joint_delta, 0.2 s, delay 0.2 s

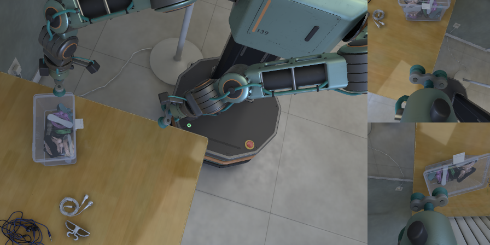R joints 130 6 -57 107 -40 -19 42, 446 -561 158, 13 -12 -98, 91 40 7, 40. L joints 123 -19 58 86 19 -18 128, 440 -258 164, 5 -50 -86, -99 -11 0, 40. Torso joints 596. Camera 828 -226 1075, -39 3 -92, -27 95 14

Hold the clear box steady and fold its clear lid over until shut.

R561425457623502596453500 L499499499499500500500500
